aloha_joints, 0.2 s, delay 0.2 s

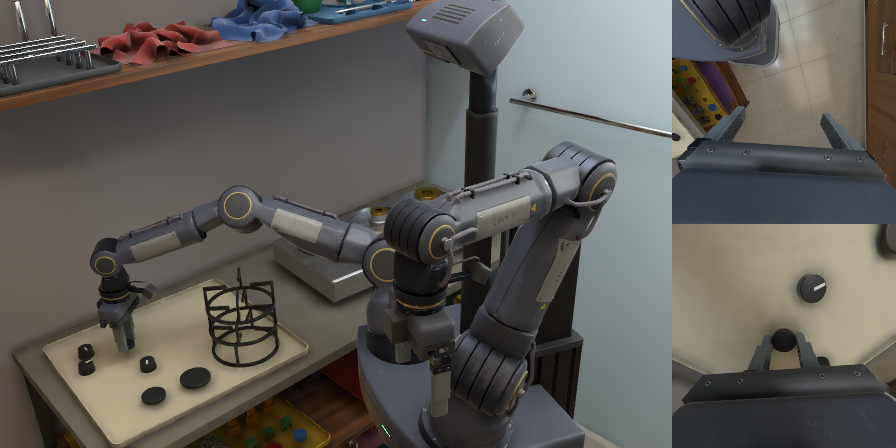R joints 27 64 19 38 -38 75 15, 629 -441 843, 0 0 -100, 44 90 0, 34. L joints 38 -31 21 108 -8 94 -20, 219 306 1168, 0 0 -100, 0 100 0, 110. Torso joints 509. Base. Camera 531 1015 1781, -25 -86 -44, -95 30 -5
[0.660, -0.536, 0.372, 1.890, -0.145, 1.642, -0.344, 1.00, 0.478, 1.124, 0.340, 0.663, -0.661, 1.303, 0.263, 0.31, 0.509, 0.000, 0.000, 0.000]

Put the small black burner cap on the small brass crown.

[0.660, -0.535, 0.371, 1.891, -0.145, 1.640, -0.344, 1.00, 0.614, 0.865, 0.361, 1.032, -0.645, 1.202, 0.389, 0.22, 0.510, 0.000, 0.000, 0.000]
